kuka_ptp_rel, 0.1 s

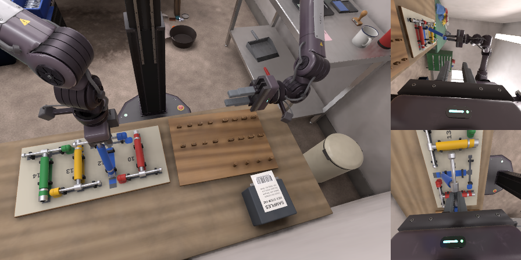R joints 103 35 -124 104 -61 4 65, 456 -163 968, 0 1 -100, -100 -3 0, 7. L joints 24 65 -48 88 -44 66 111, 428 187 1041, 0 -100 0, 0 0 100, 31. Torso joints 839. Base. Camera 754 -50 1522, -44 21 -87, 23 97 11

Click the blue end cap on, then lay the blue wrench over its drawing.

R: PTP_REL {A1 -0.51, A2 0.62, A3 -0.20, A4 1.42, A5 0.30, A6 -1.25, A7 0.60}
R: GRIP(0.0)
